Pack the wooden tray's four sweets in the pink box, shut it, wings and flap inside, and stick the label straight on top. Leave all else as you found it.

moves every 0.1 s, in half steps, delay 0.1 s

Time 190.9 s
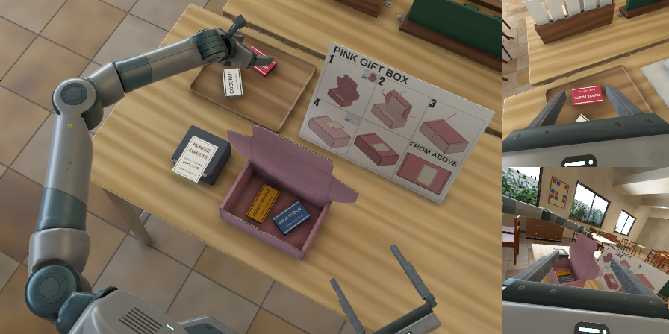C567 R550796324454507588587484547128e573871240 L494855491542576549576500435105e395795412

L506570509
L504552505
L503528502
hold
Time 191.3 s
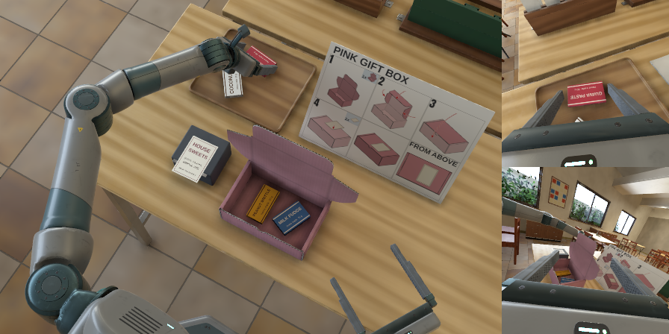C567 R550796324454507588587484547128e573871240 L496865493541577549576500435109e398799412

hold
hold
L498496499500498500476
hold
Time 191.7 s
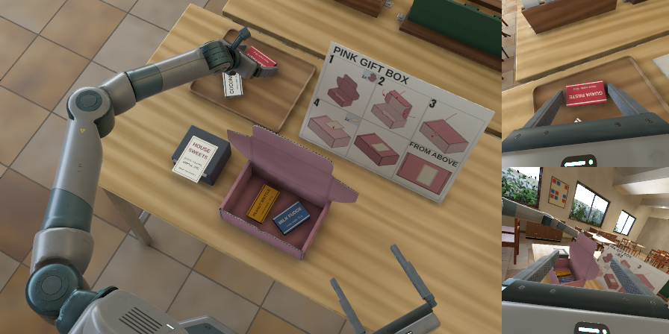C567 R550796324454507588587484547128e573871240 L496867493541577549576500435109e399801412

hold
L498498499
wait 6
L494470494
L491442485
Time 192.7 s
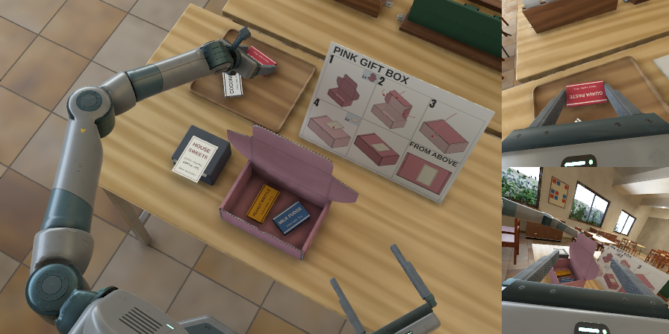C567 R550796324454507588587484547128e573871240 L496867494541577549577500436094e399801412

L484410466
L474398443498502499500e442440501
L466398424
L459406408
